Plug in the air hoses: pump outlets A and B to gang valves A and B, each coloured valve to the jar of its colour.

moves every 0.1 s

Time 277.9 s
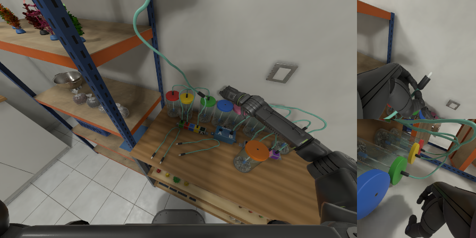C549 R570603388536535587408495540016t514519590i514559592m506537562r492534555l483533550e607586274 L508468326579558521525500403000t515470590i516456592m506462553r492464547l482464543e422490274 E500549

L499489497
hold
hold
Lt503478485i505521482
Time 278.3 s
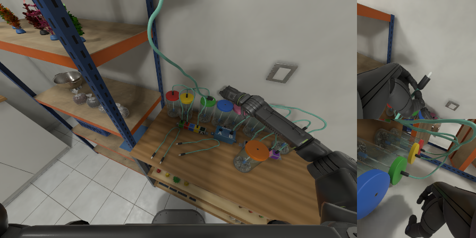C549 R570603388536535587408495540016t514519590i514559592m506537562r492534555l483533550e607586274 L509466326579558521525500403000t515470590i516456592m506462553r492464547l482464543e424489273 E500549

Lt502482489i504518486m500500499r499500499l500500499
Lt501486493i503514491
Lt501488494i502513492
hold
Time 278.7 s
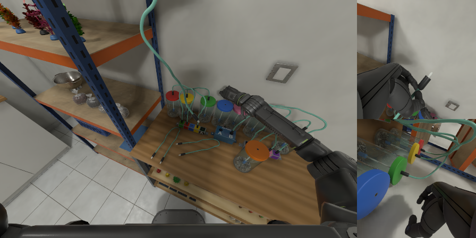C549 R570603388536535587408495540016t514519590i514559592m506537562r492534555l483533550e607586274 L509466326579558521525500403000t515470591i516456592m506462552r491464546l481464542e424489273 E500549

hold
Li502513491
Lm500500501l500500501
hold
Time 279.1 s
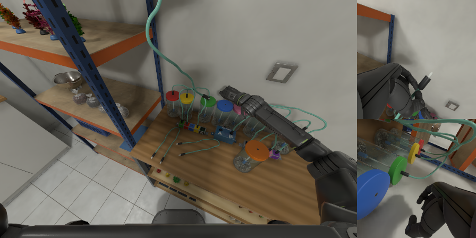C549 R570603388536535587408495540016t514519590i514559592m506537562r492534555l483533550e607586274 L509466326579558521525500403000t515470591i516456592m506462552r491464546l481464542e424489273 E500549

hold
hold
hold
hold
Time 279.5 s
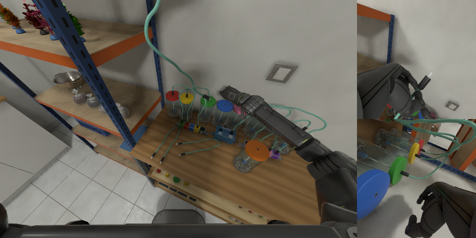C549 R570603388536535587408495540016t514519590i514559592m506537562r492534555l483533550e607586274 L509466326579558521525500403000t515470591i516456592m506462553r491464546l481464543e424489273 E500549

hold
hold
hold
hold
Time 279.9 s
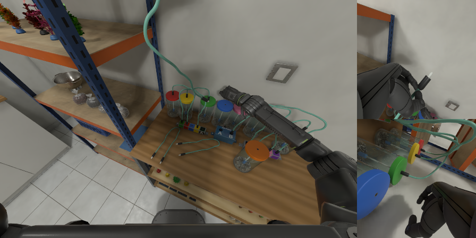C549 R570603388536535587408495540016t514519590i514559592m506537562r492534555l483533550e607586274 L509466326579558521525500403000t515470591i516456592m506462553r491464546l481464543e424489273 E500549

hold
hold
hold
hold
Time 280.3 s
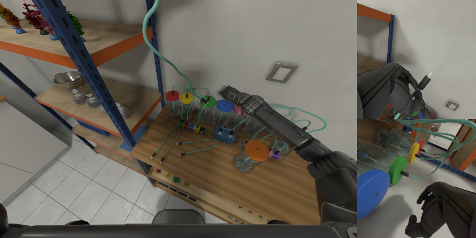C549 R570603388536535587408495540016t514519590i514559592m506537562r492534555l483533550e607586274 L509466326579558521525500403000t515470591i516456592m506462553r491464546l481464543e424489273 E500549

hold
hold
hold
hold
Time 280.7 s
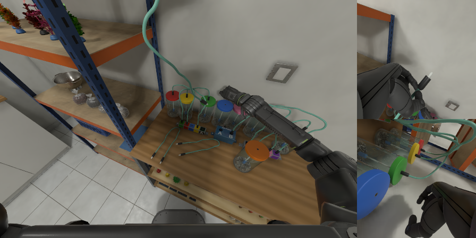C549 R570603388536535587408495540016t514519590i514559592m506537562r492534555l483533550e607586274 L509466326579558521525500403000t515470591i516456592m506462553r491464546l481464543e424489273 E500549

hold
hold
hold
hold
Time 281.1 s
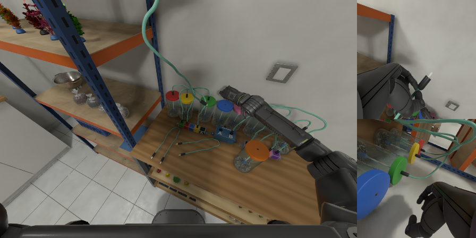C549 R570603388536535587408495540016t514519590i514559592m506537562r492534555l483533550e607586274 L509466326579558521525500403000t515470591i516456592m506462553r491464546l481464543e424489273 E500549

hold
hold
hold
hold
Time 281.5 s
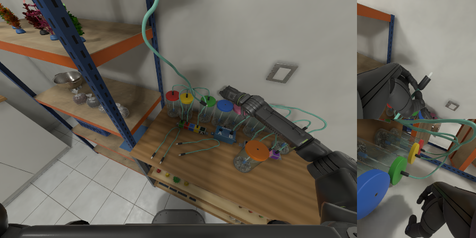C549 R570603388536535587408495540016t514519590i514559592m506537562r492534555l483533550e607586274 L509466326579558521525500403000t515470591i516456592m506462553r491464546l481464543e424489273 E500549

hold
hold
R498499497
R494499488501500499500
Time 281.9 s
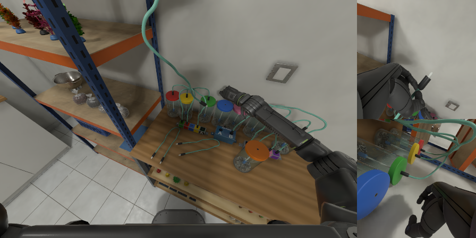C549 R569603387536535587408495540016t514519590i514559592m506537562r492534555l483533550e607586274 L509466326579558521525500403000t515470591i516456592m506462553r491464546l481464543e424489273 E500549

R490500476501501499500
R484500461502501498500
R479500449503502497500
R476501443504503495500
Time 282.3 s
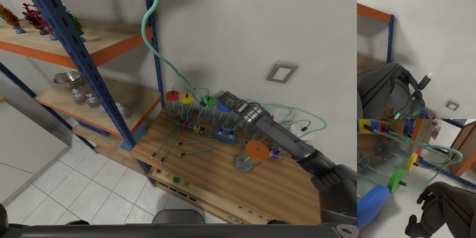C549 R564603374538532587409497541016t514519590i514559592m506537562r492534555l483533550e609591266 L509466326579558521525500403000t515470591i516456592m506462553r491464546l481464543e424489273 E500549

R475501440504504494500
R475502440505505492500
R475503440506505491500e496521470 L499501499
R474505441507506490500e492523471 L498506499
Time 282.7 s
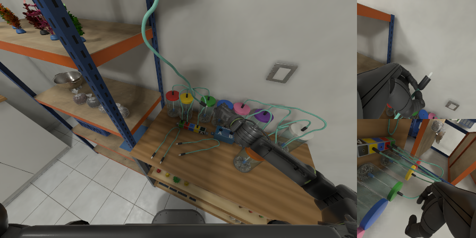C549 R556604354545523586411503545016t514519590i514559592m506537562r492534555l483533550e609598255 L509467326579558521525500403000t515470591i516456592m506462553r491464546l481464543e424489273 E500549

R473507441508507488500 L498513498
R472509442508508486500 L497524498
R470511443508509485500 L496535498
R468514446508510483500 L495542498e477512503
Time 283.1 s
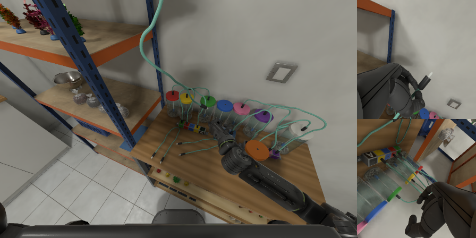C549 R546607335555508583417512554016t514519590i514559592m506537562r492534555l483533550e603608245 L508476326579557521526500403000t515470591i516456592m506462553r491464546l481464543e419491275 E500549

R466516450508510482500 L495544498e477512502
R462518454506509480500 L496545497t502485491i503515489e479512502
R459519456503508480500e447533468 L497545497t502483490i504517487e481512503
R456519458500505481500e442530460 L497545497t502480488i504518485e483512503
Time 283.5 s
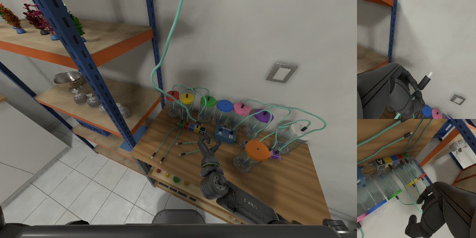C549 R534613320563490577427527563016t514519590i514559592m506537562r492534555l483533550e588620236 L507491326579557521526500403000t515470590i516456592m506462553r491464546l481464543e412496275 E500549

R454518459497502482500e443523458 L497545497t503478486i505520483
R452516459493499483500e448515458 L496545497t503477484i505521481
R451513460490495484500e453508461 L497545497t504476483i506522480
R450510463488492486500 L498545497
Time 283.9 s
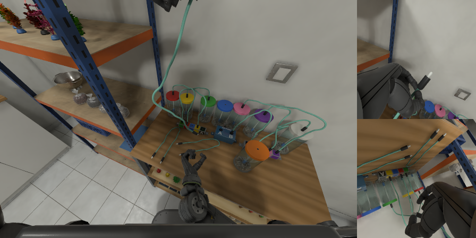C549 R519618308560484579433544560016t514519590i514559592m506537562r492534555l483533550e569626222 L506505325579557521526500403000t515470590i516456592m506462553r491464546l481464543e407500276 E500549

R450508469487490488500 L498544498
R454504484489492491500 L498539498
R459502499492494494500 L498533498
R468500511496496497500 L499525498t503478485i505521482
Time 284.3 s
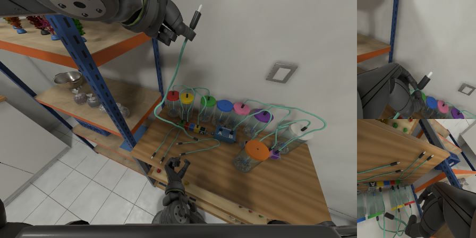C549 R503620302550488586434559547016t514519590i514559592m506537562r492534555l483533550e556628218 L505519325579557521525500403000t515470590i516456592m506462553r491464546l481464543e404504279 E500549

R477500515 L500518498t502482489i504518486m500500499l500500499
R487499512 L501510498t501486493i503514491r500499499
Lt501488494i502513492
R500499501 Lr501500500l501500500
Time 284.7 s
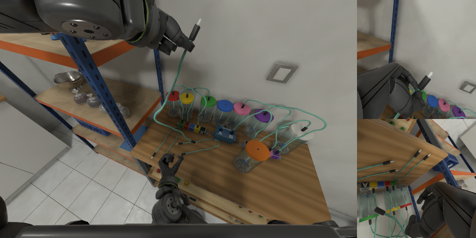C549 R496620306548489587434560545016t514519590i514559592m506537562r492534555l483533550e550629221 L505524325579557521525500403000t515470591i516456592m506462552r491463546l481464542e403506279 E500549

Lr500500501
Li502513491
Lm500500501
hold
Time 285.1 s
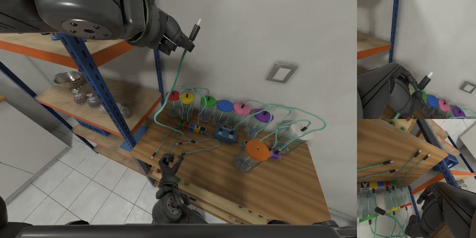C549 R497620306548489587434560544016t514519590i514559592m506537562r492534555l483533550e550629222 L505524325579557521525500403000t515470591i516456592m506462552r491463547l481464542e403506280 E500549

L501500499
R502500499 L502500500
R503501499 L503500500
hold
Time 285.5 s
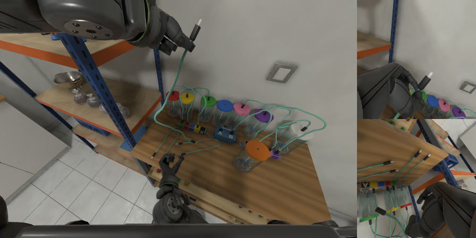C549 R497620306548489587434560544016t514519590i514559592m506537562r492534555l483533550e550629221 L506524325579557521525500403000t515470591i516456592m506462553r491463547l481464542e403506280 E500549

hold
hold
hold
hold
R506501506498501500500
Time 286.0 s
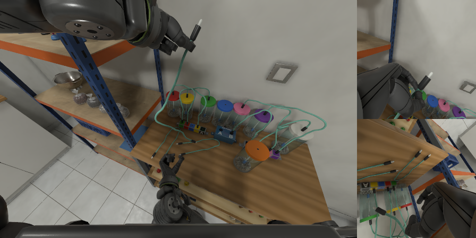C549 R497621306548489587434560544016t514519590i514559592m506537562r492534555l483533550e551629221 L506524325579557521525500403000t515470591i516456592m506462553r491463547l481464542e404506280 E500549

R512503514497502500500
R520504524495504501500
R524504531494504501500
R521501529495504501500
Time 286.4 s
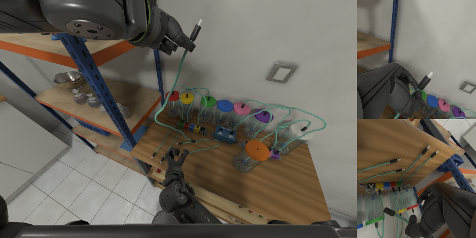C549 R504622315552494585435562544016t514519590i514559592m506537562r492534555l483533550e551629225 L506524325579557521525500403000t515470591i516456592m506462553r491463547l481464542e404506280 E500549

R515499523
R508498513498501500500
hold
hold
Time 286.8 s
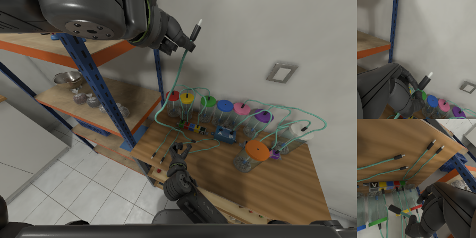C549 R507622319553497585436563543016t514519590i514559592m506537562r492534555l483533550e551630229 L506524325579557521525500403000t515470591i516456592m506462553r491463547l481464542e404505280 E500549

hold
hold
hold
hold
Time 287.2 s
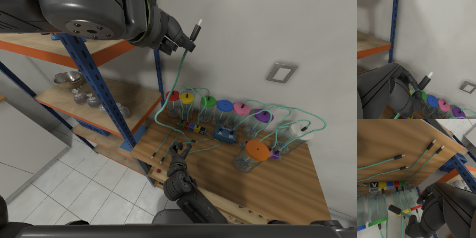C549 R506622319553497585436563543016t514519590i514559592m506537562r492534555l483533550e551630229 L506524325579557521525500403000t515470591i516456592m506462553r491463547l481464542e404506280 E500549

hold
R510502508503498500500t500504500i500495500
R518504517506497500500
R519502521i501495500
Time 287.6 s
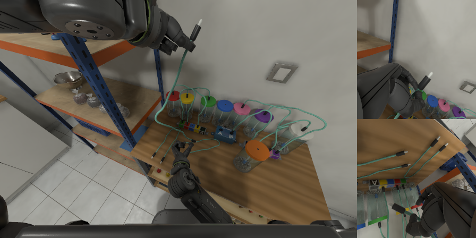C549 R510623323551493586435562544011t514523590i514555592m506537562r492534555l483533550e554630230 L506524325579557521525500403000t515470591i516456592m506462553r491463547l481464542e404506280 E500549

R513498519t501503500i501495500
R507496512i501495500
Rt500502500i500495500
Rt500503500i501495500
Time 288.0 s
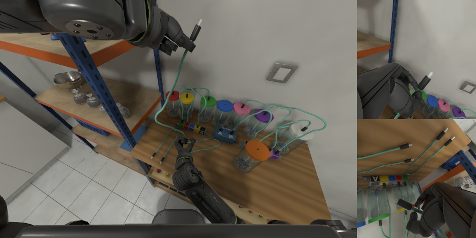C549 R512622327551492586435561544005t515525590i515549592m506537562r492534555l483533550e557629233 L506524325579558521525500403000t515470591i516456592m506462553r491463547l481464542e404505280 E500549

Rt500503500i501495500
Rt500503500i501495500
Rt500504500i500495499
Rt500504500i500495499
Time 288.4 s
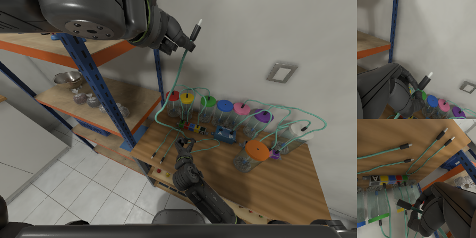C549 R512622327551492586435561544000t515528591i516544592m506537562r492534555l483533550e557630233 L506524325579558521525500403000t515470591i516456592m506462553r491463547l481464542e403505280 E500549

Rt500505499i501495498
Rt500501499i500498499
Rt501511494i502490493m500500499r500500499l500500499
Rt503520488i504482485m500500497r500500497l500500498
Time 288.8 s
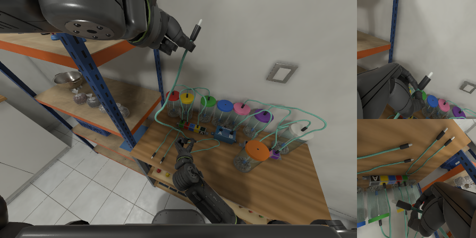C549 R512622327551492586435561544000t515529591i516544592m506537562r492534555l482533549e557630233 L506524325579558521525500403000t515470591i516456592m506462553r491463547l481464542e404505280 E500549

Rt504525482i506478479
Ri506478480m500500497l500500498
Rt503524483m500500497r500500498l500500498
Rr500500498
